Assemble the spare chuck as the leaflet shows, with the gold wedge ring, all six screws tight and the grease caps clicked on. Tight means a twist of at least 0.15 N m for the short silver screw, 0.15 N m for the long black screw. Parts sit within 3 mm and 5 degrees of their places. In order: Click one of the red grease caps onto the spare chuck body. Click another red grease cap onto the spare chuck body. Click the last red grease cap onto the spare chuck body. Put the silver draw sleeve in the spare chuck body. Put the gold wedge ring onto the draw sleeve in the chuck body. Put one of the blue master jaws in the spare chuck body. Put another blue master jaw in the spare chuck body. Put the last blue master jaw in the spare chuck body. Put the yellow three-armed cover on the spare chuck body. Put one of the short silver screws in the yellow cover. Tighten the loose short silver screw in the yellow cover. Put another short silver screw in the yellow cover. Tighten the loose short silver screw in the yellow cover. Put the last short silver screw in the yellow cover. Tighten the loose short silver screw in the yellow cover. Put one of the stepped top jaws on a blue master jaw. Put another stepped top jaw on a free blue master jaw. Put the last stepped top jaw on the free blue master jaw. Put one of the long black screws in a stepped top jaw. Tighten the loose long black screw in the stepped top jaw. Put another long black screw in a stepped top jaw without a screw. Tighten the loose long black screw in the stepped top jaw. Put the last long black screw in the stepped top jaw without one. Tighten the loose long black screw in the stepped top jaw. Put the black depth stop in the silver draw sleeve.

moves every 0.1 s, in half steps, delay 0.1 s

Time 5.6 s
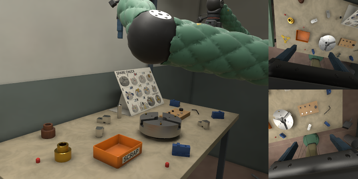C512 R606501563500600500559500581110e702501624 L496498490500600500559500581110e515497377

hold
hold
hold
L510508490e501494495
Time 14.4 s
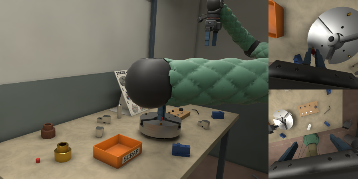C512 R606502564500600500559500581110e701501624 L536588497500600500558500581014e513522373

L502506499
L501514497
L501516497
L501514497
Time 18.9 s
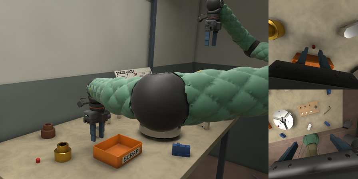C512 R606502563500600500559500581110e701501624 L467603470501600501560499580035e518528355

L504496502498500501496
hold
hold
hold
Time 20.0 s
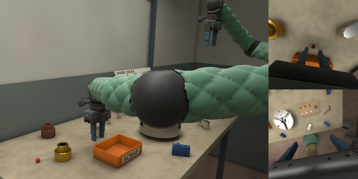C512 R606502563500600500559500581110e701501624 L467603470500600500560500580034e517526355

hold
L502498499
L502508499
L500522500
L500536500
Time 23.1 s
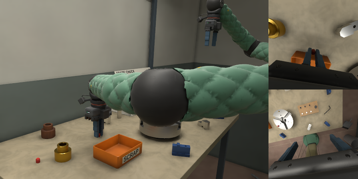C512 R606502563500600500559500581110e701501624 L468600472500600500560500580014e517526356

L562474568501502502500
L574470582501504502500e485494566
L582468587500504500500e484490573
Re493502499 L582468587500504500500e486496580
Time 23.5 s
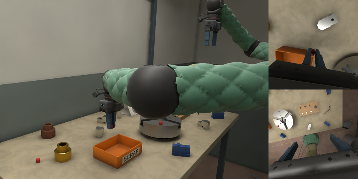C512 R606502563500600500559500581110e701501624 L481595487500600500562500579014e515525364

L582470587500504500500e488500580
L581470585500504500500e489496587
L582476584e492500587
L583474589502504499500e494498595
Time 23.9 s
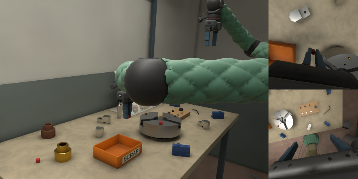C512 R606502563500600500559500581110e701501624 L499589506500600500564500577014e513522378

L579478586502504499500
L579486582500504500500
L569490573
L549500550502502499500e504510564
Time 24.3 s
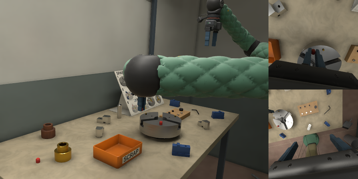C512 R606502564500600500559500581110e701501624 L516586525500600500566500575014e512521397

L529508527502502499500e504510544
L512506509
L502502499
hold
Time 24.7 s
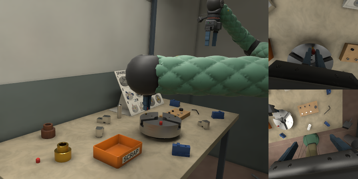C512 R606502564500600500559500581110e701501624 L521587531500600500567500575014e512522405

hold
hold
hold
hold
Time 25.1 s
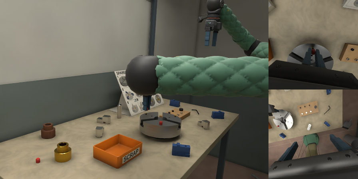C512 R606502564500600500559500581110e702501624 L521587531500600501567500574014e512522405

L499498494
hold
hold
hold
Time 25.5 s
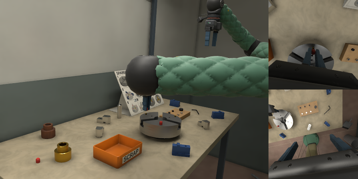C512 R606502564500600500559500581110e702501624 L521588531500600501567500574014e512522404

hold
L502504499
L502512499498500501500
L501516497
L501514497
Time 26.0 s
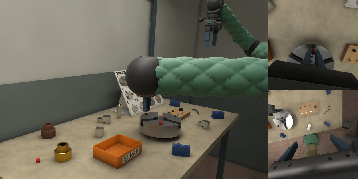C512 R606502564500600500559500581110e702501624 L521590531500600500567500574014e513523405

L502516496
L502516496
L501514497
L501512497
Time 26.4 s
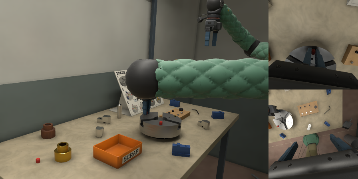C512 R606502564500600500559500581110e702501624 L521593531499600500567501575014e513525405

L502512496
hold
hold
L502506496
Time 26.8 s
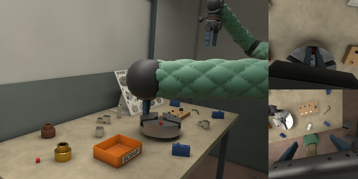C512 R606502564500600500559500581110e702501624 L521593531499600500567500575014e513525405

L502502496
L501498497
L501494497
hold
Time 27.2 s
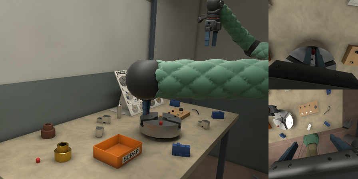C512 R606502564500600500559500581110e702501624 L521593531500600500567500574014e513525405

hold
L502494496500500500514
L502494496500500500512
hold
hold
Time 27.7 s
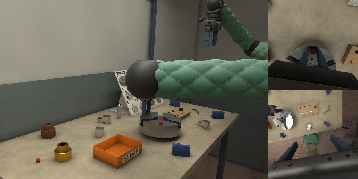C512 R606502564500600500559500581110e702501624 L521593531500600500567500574026e513525405

hold
hold
hold
hold
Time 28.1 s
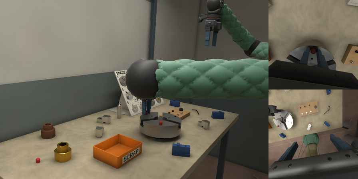C512 R606502564500600500559500581110e702501624 L521593531500600500567500574026e513525405

hold
L501480497e501492513
L498466497
L488460486
L473464472500500500504
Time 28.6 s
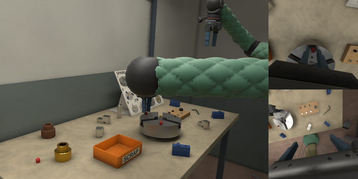C512 R606502564500600500559500581110e701501624 L521589531500600500567500574026e512523405

L445472448
L422480427e497494442
L407486413e499498429
L404490412e501500433
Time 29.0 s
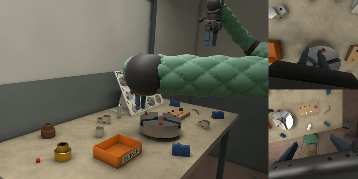C512 R606502564500600500559500581110e701501624 L510584521500600500567500575030e512520395

L405496414e503506441
L406496416e504506442
L407496413e506504446
L408500415e506506453
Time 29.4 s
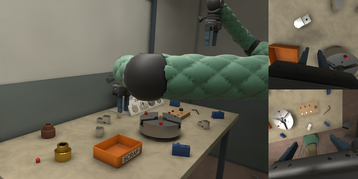C512 R606501563500600500559500581110e702501624 L489583502500600500567500574030e513519378

L402496413501500502500e507500459
L407502413501500502504e507508464
L407500413e504506475
L408504415e503506482
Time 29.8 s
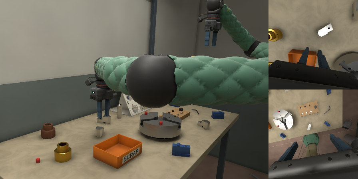C512 R606501563500600500559500581110e701501624 L468583484500600500567500574031e515519365

L409506416
L406504416
L406512416
L409516416e498508508
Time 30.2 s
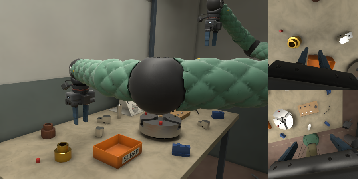C512 R606502563500600500559500581110e701501624 L447585465500600501567500574034e517521358

L411522417
L412528419
L423546429
L434556441
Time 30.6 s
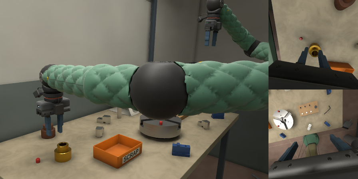C512 R606502563500600500559500581110e701501624 L427591446500600501567499574034e517523356

L460554463e491526540
L485538486
L499518498
hold
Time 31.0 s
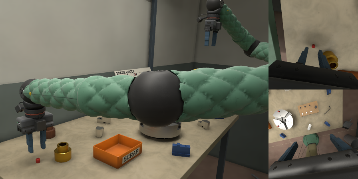C512 R606502563500600500559500581110e702501624 L417602437500600501567500574034e516527359

hold
L503496501500502500500
hold
hold
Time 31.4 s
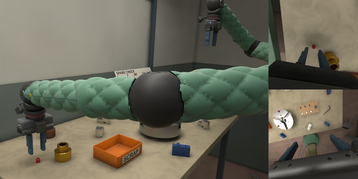C512 R606502563500600500559500581110e702501624 L417603437500600500567500574034e516528359

hold
hold
L505494501
L506492503
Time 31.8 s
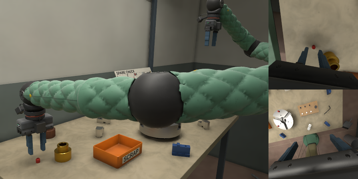C512 R606502563500600500559500581110e702501624 L417603438500600500567500574034e516528359

hold
hold
hold
L504510500
L504524500
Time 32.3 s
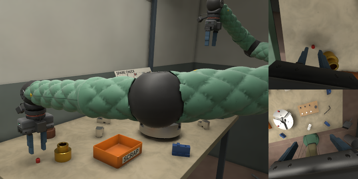C512 R606502563500600500559500581110e702501624 L417603438500600500567500574034e516527359

L503536501
L503540501
L504532500
L503514501
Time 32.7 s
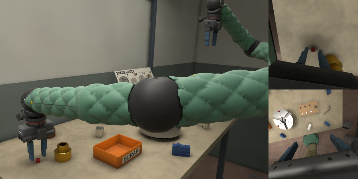C512 R606502563500600500559500581110e701501624 L417611438500600500567500574034e516531360

L503502501
L504498500
L503496498498500501466
hold
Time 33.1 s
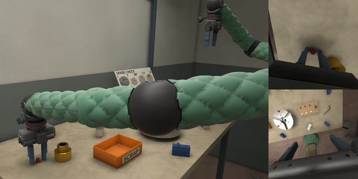C512 R606502563500600500559500581110e702501624 L417613438500600500567500574034e516532361

hold
hold
L503494501
L503484501
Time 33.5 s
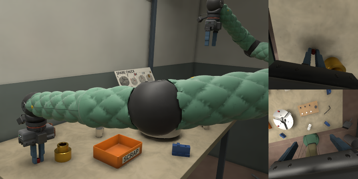C512 R606502563500600500559500581110e701501624 L417613438500600500567501574014e516532361

L504472500
L504454500e493486520
L503440501e493480520
L503446501
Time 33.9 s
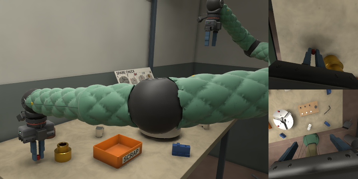C512 R606502563500600500559500581110e702501624 L417609438500600500567501574014e516530360

L504466500
L503480501
hold
L503496501
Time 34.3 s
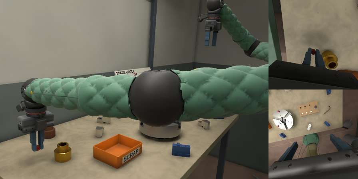C512 R606502563500600500559500581110e702501624 L417601438499600500567501574014e516527359

hold
L505492501
L512480505
L520468511
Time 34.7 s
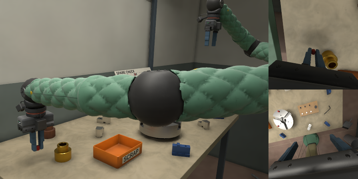C512 R606502563500600500559500581110e702501624 L417601438500600500567501574014e516527359

L549458530
L580454547e500486496
L598458559502502499500e500486496
L606466564501502497500e499494503
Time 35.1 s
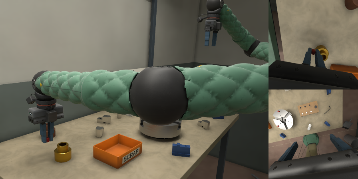C512 R606502563500600500559500581110e702501624 L427593444499600500567501574014e518524354

L608474565499502498500e498500508
L610478568e496498514
Re490504499 L610482568501502497500e495498519
L613484569e491498528
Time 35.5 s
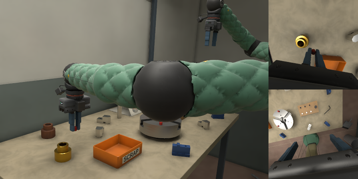C512 R606502563500600500559500581110e702501624 L449588458499600500568501573014e518521351

L613486569500502500500e492504530
Re491506500 L613484569500504500500e489502536
L612486567e488502544
L611492566e487506546
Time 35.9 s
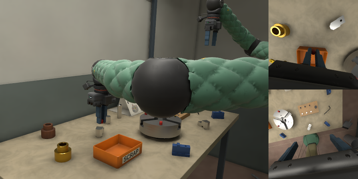C512 R606501563500600500559500581110e702500624 L473585473499600500570501571014e518520354

L610488568501502497500e486502556
L610492568e486504563
L608490568502502499500e487504565
L614494566500502500500e487506570
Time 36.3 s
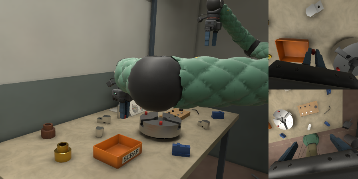C512 R606501563500600500559500581110e701501624 L496584488500600500571500571014e515520363

L611492566500502500500e488508576
L612492567500504500500e488504585
L609494567e491504590
L608498565e493506589
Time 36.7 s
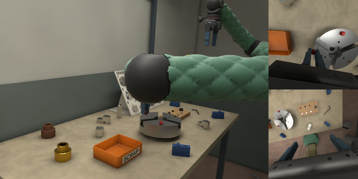C512 R606501563500600500559500581110e701501624 L520583503500600500572500569014e513519377

L609496567502502499500
L610504564
L605504562502502499500
L597510557e507516593
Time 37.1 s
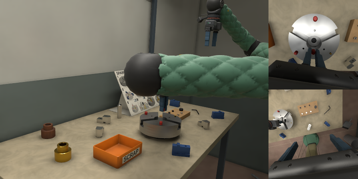C512 R606502564500600500559500581110e701501624 L543583518500600500573500568014e512520395

L567516538500502500500e506510568
L539518519
L517514506
hold
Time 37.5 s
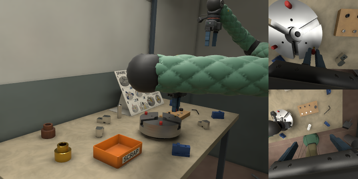C512 R606502564500600500559500581110e701501624 L559587527500600500574500568014e513522410

hold
hold
hold
hold
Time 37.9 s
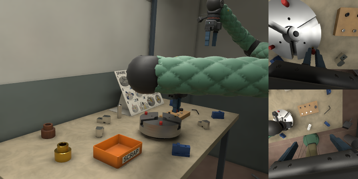C512 R606502564500600500559500581110e701501624 L559587527500600500574500568014e513523410

L498498497
L496500493
hold
hold
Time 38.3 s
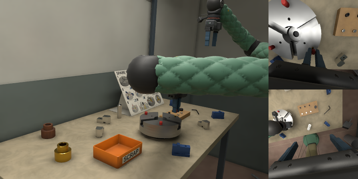C512 R606502564500600500559500581110e701501624 L559588527500600500574500568014e513523410

hold
hold
L502504499
L502512499500502500500
L501516497
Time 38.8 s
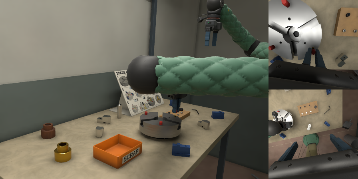C512 R606502564500600500559500581110e701501624 L559588527500600500574500568014e513523410

L499514498
L501514497
L501514497
L501516497
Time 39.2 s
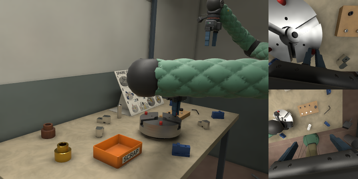C512 R606502564500600500559500581110e701501624 L559592527500600500574500567014e513525410

L501512497
L501510497
hold
hold
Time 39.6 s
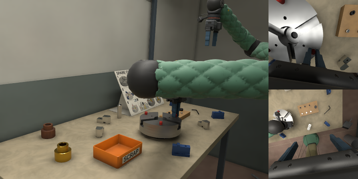C512 R606502564500600500559500581110e701501624 L559593527500600500574500567014e513526410

L501506497
L501500497
L501498497
L502494499
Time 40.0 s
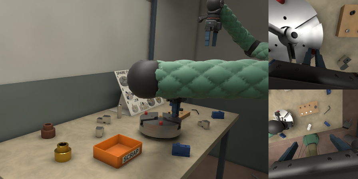C512 R606502564500600500559500581110e701501624 L559593527500600500574500567014e513526410

hold
L502494499502500499500
hold
hold
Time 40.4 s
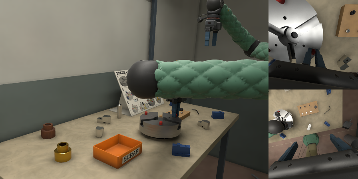C512 R606502564500600500559500581110e701501624 L559593527500600500574500567014e513526410

L501494497500500500514
L501494497500500500512
hold
hold
